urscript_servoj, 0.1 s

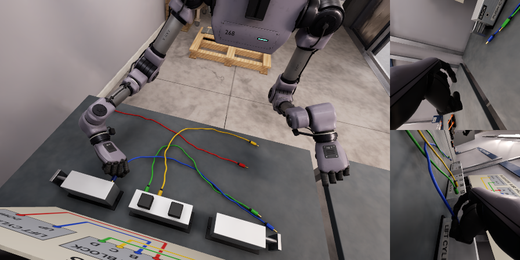R joints 17 28 79 81 -62 -107, 596 -342 53, 64 11 -76, 14 96 25, 2, tips 15 33 108, 22 56 109, 5 45 63, -12 43 56, -28 40 50. L joints -7 3 127 -25 -70 -16, 433 384 163, 16 59 -79, -99 8 -14, 11, tips 16 -28 109, 23 -65 109, 5 -43 74, -11 -40 66, -27 -38 60. Torso joints 531. Base. Camera 780 -51 700, -60 -8 -79, -24 97 9
servoj([0.2981, 0.4960, 1.3758, 1.4191, -1.0796, -1.8666]) # right
rq_move(249) # right
set_thumb([0.015, 0.033, 0.108]) # right
set_index([0.022, 0.056, 0.109]) # right
set_middle([0.005, 0.045, 0.063]) # right
set_ring([-0.012, 0.043, 0.056]) # right
set_little([-0.028, 0.040, 0.050]) # right
servoj([-0.1217, 0.0585, 2.2144, -0.4342, -1.2237, -0.2757]) # left
rq_move(225) # left
set_thumb([0.016, -0.028, 0.109]) # left
set_index([0.023, -0.065, 0.109]) # left
set_middle([0.005, -0.043, 0.074]) # left
set_ring([-0.011, -0.040, 0.066]) # left
set_little([-0.027, -0.038, 0.060]) # left
set_torso([0.531])
set_base([0.000, 0.000, 0.0000])

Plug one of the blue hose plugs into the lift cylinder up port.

servoj([0.2991, 0.4973, 1.3707, 1.4294, -1.0718, -1.8845]) # right
rq_move(255) # right
set_thumb([0.019, 0.055, 0.097]) # right
set_index([0.020, 0.037, 0.094]) # right
set_little([-0.027, 0.040, 0.051]) # right
servoj([-0.1201, 0.0573, 2.2131, -0.4348, -1.2233, -0.2764]) # left
set_index([0.022, -0.065, 0.109]) # left
set_little([-0.027, -0.037, 0.060]) # left
set_base([0.000, 0.000, -0.0001])
